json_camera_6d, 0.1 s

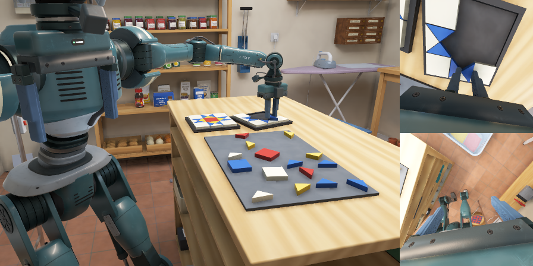R -172 -18 434, 2 94 33, -54 29 -79, 110. L 282 -73 1213, 2 94 33, 89 -17 42, 25. Base. Camera 376, -2 -94 -33
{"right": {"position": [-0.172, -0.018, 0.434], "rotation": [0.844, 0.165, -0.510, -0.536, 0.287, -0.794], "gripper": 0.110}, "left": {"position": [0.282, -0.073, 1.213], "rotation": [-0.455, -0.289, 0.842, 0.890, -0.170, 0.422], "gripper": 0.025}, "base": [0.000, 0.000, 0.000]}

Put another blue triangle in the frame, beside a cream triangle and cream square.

{"right": {"position": [-0.172, -0.018, 0.434], "rotation": [0.844, 0.165, -0.510, -0.536, 0.287, -0.794], "gripper": 0.110}, "left": {"position": [0.283, -0.066, 1.215], "rotation": [-0.454, -0.289, 0.843, 0.891, -0.169, 0.422], "gripper": 0.019}, "base": [0.000, 0.000, -0.001]}
